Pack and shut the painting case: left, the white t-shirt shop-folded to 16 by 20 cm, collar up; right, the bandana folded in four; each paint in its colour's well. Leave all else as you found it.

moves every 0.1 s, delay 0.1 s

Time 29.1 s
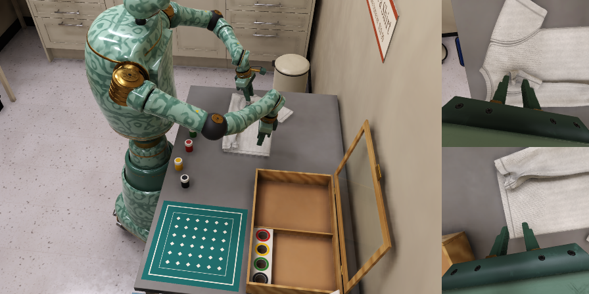C547 R540807545484599503512499599029e493742497 L532807613524597497459507409027e491748682

R510498498499500494500 L487505503494487488500
R510499497499500494500 L489507503494487488500
R510499498500500494497 L492509502494488489500
R509499498500500495500 L497511501496492492500
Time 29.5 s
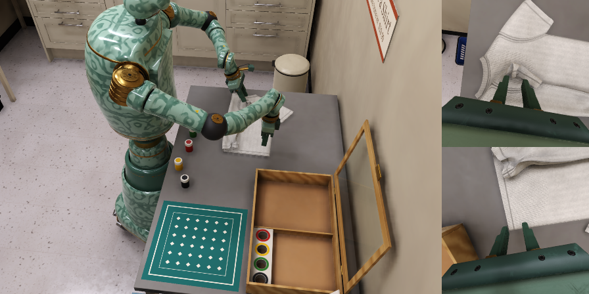C547 R544807544493600501512500599029e493741496 L527810614542591494479504402027e484752687

R507500498499500496500 L502514500498495495500
R505500499499500497500 L507516499
R504500500500500498500 L508514499499499499500
R502499500 L505508500
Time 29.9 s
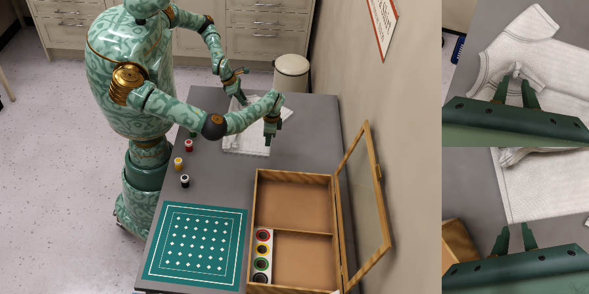C547 R548807543499600500512500599026e493742496 L528816614549587495488501401027e481756686

hold
L500500500
hold
L500500500500500500490
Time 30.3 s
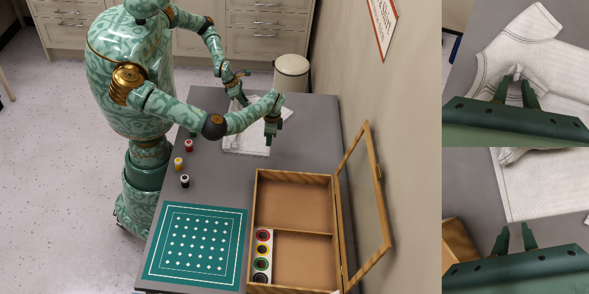C547 R548807543500600501512499599026e493741496 L529818614550587494489500401027e481757686

L500499499500500500490
L500499498500500500490
L499499498500500500491
L499499499500500500493
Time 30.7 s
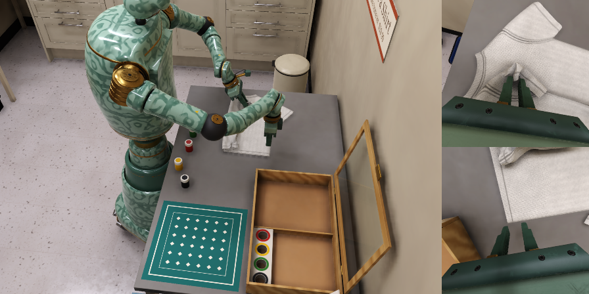C547 R548807543500600501512500599026e493741496 L529818614550587494489500401006e481757686

L499500499
L500500499500500500495
hold
hold
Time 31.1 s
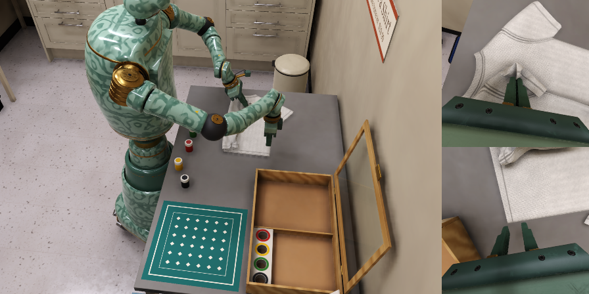C547 R548807543500600501512500599026e493741496 L529818613550587494489500401002e481757685

L499495501500500501500
L498491501501501502500
L496486501501501503500
L494482501501500505500
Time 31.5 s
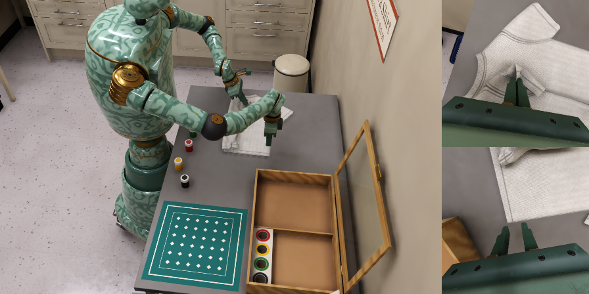C547 R548807543500600501512500599026e493741496 L528815614548588494488500401002e482756686

L493479501500500506500
L492477502501500507500
L489476502501500508500
L487476502501500509500
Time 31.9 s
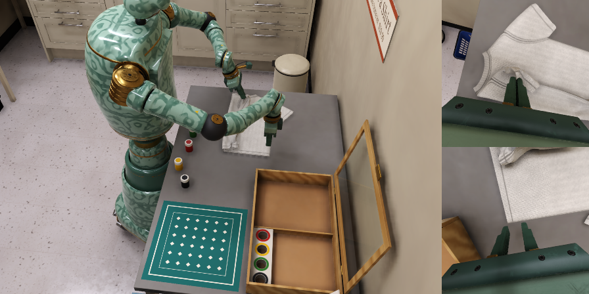C547 R548807543500600501512500599026e493741496 L525806615540592495488500401002e484752687

L486477503501500509500
L485479504501500509500
L485482503501500509500
L485485502502500509500
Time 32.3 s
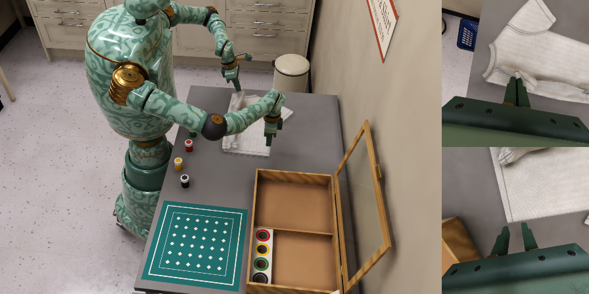C547 R548807543500600501512500599026e493741496 L519796616527596496487500401002e486746688

L485487502502500509500
L485489502501500509500
L486491502501500509500
L488494502501500507500
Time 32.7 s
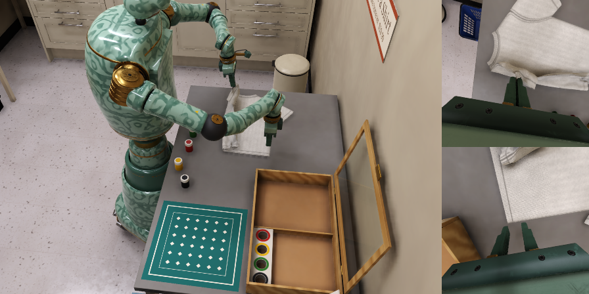C547 R548807543500600501512500599026e493742496 L513791617514599498487500401002e489741689

L491496501501500505500
L493498501501499504500
hold
L499500500500500501500
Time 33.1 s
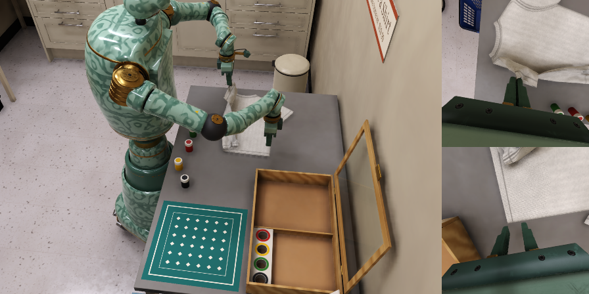C547 R548807543500600501512500599026e493741496 L509790617507600500488501401002e490739689

hold
hold
hold
L502499499500500501500
L504500499500500503500
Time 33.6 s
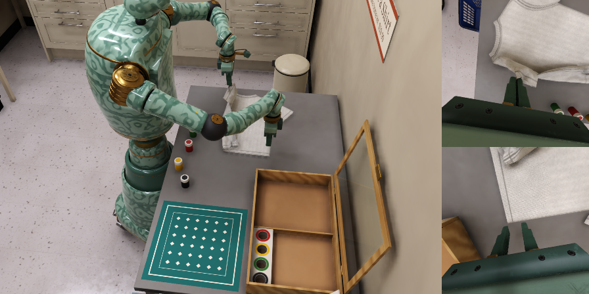C547 R548807543500600501512500599026e493741496 L509790617506600500488500401002e490739689

L506501499501500505500
L509502498501500507500
L512503497501500509500
L514505497501500511500
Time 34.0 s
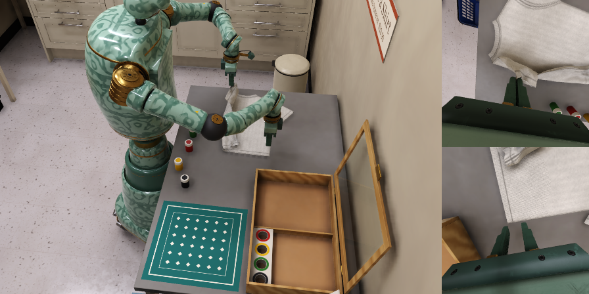C547 R548807543500600500512500599026e493741496 L512790617499600500488500401002e492739686

L514507497501500511500
L514508496501500511500
L515509496501500511500
L515510497501500511500
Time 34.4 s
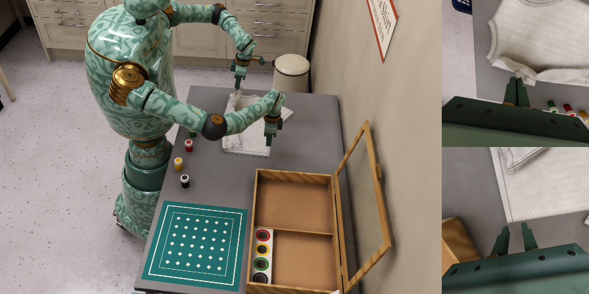C547 R548807543500600500512500599026e493741496 L518793615482598502488500401002e497739680

L515512497501500511500
L516514497502500511500
L516517497502500510500
L516519496501500510500
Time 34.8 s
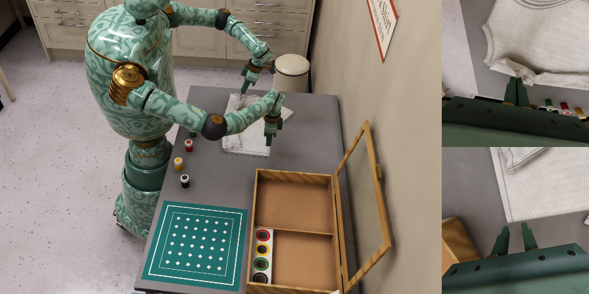C547 R548807543500600500512500599026e493741496 L525799614465593504488500401002e502741670

L516522496501500510500
L516523497502500510500
L514523497502500509500
L511522498501500507500
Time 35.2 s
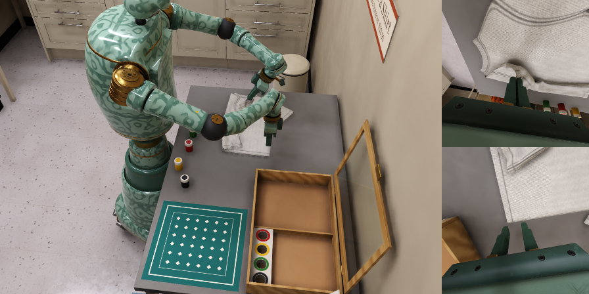C547 R548807543500600500512500599026e493741496 L532808612449586506488500401002e507745655

L508518499501500504500
L505512499501500502500
L503506500500500501500
hold
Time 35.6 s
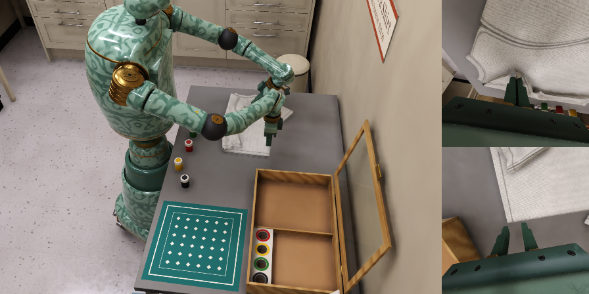C547 R548807543500600500512500599026e493741496 L536816611442581507488500401002e508748641

hold
hold
hold
L500500498507500499500
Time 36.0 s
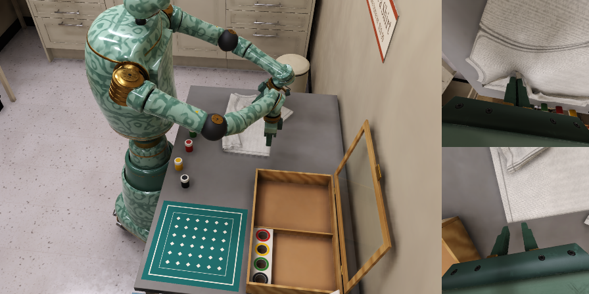C547 R548807543500600501512500599026e493741496 L537816611442581507488499401002e508748640

L501501497513500497500
L501502495514500496500
L501502496512500496510
L501501498508501498500
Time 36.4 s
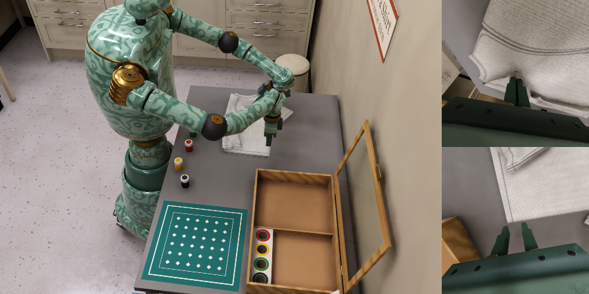C547 R548807543500600501512499599026e493741496 L537817610445581518488514402002e508747634

hold
hold
L500499501500500499512
L500499500
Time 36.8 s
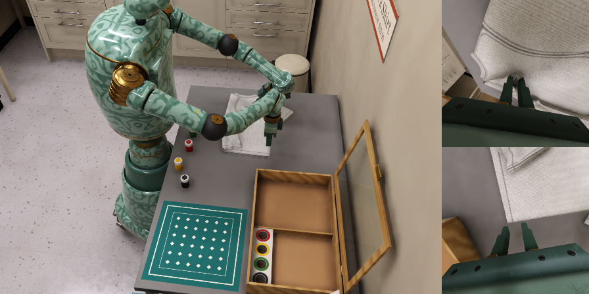C547 R548807543500600501512500599026e493741496 L538817610446581524488521403012e508747629

L500498498
L502496496
L504494496
L507491496499500495500
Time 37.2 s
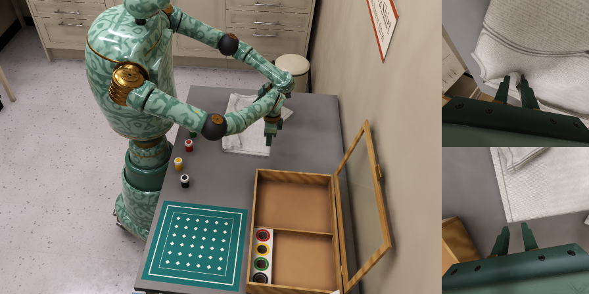C547 R548807543500600501512500599026e493741496 L538816609447581524488521403024e508746629

L510488495499500489500
L511485497499500486500
L510484497498500486500
L508486497498500488500
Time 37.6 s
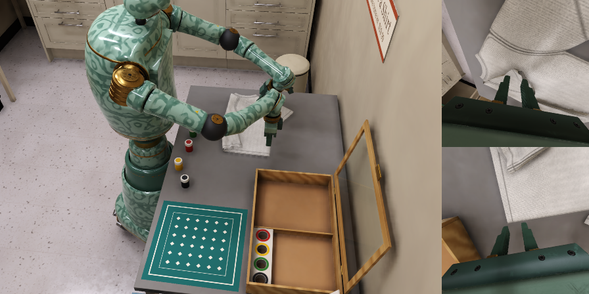C547 R548807543500600501512499599026e493741496 L542812607458588524491522403024e510743637

L506490497498500491500
L504494498499500495500
hold
hold
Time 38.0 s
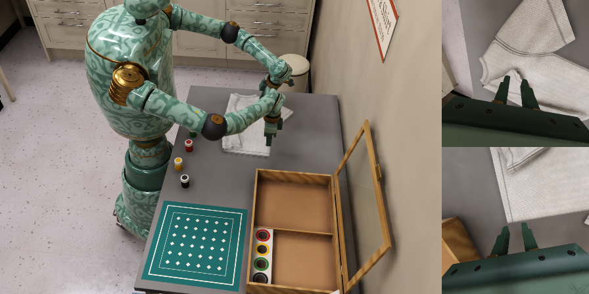C547 R548807543500600501512499599026e493742496 L545807606471593521494520402024e510741644

hold
R499501500 L501500500499502499500
R499502500500501500500 L504500500497504497500
R500504500 L508499499495506495500
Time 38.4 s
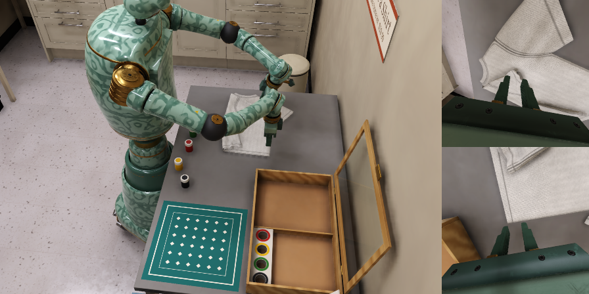C547 R548807543500600501512499599026e493742496 L546807606473594521492519402024e510741644

R501505500 L512499498494509494503
R501506500500501499500 L515500497493511493500
R500507500 L517500497492512492500
R500507500500501500500 L519500497492513491500
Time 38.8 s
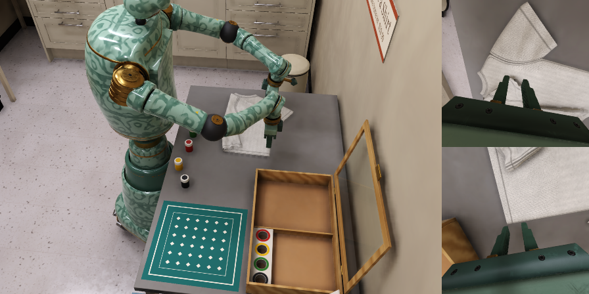C547 R549809543500600501514499599026e492743497 L551807605484598515480511403027e510742647

R501507500 L520500497491513491500
R501507500500501500500 L520500497491512491500
R500507501 L521500497492512491500
R500507500500501500500 L522501496492513491500
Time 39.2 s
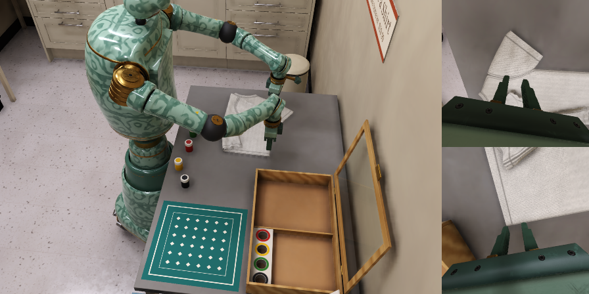C547 R549813543500600501515499599026e492744498 L560808603498600503462503407027e508744650

R501508500 L524503496493514492500
R501508500499501499500 L526508496494515492500
R500507500 L527512495495515492500
R500506500500501500500 L523515496495513493500
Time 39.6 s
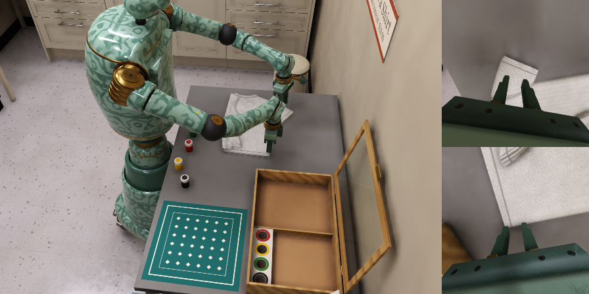C547 R549817543500600500516500599026e492746500 L571810602509599492443499418027e508746649

R501505500 L517516497496511494500
R501504500 L510518498498506496500
R500503500 L504517499
R499501500500501500500 L501510499
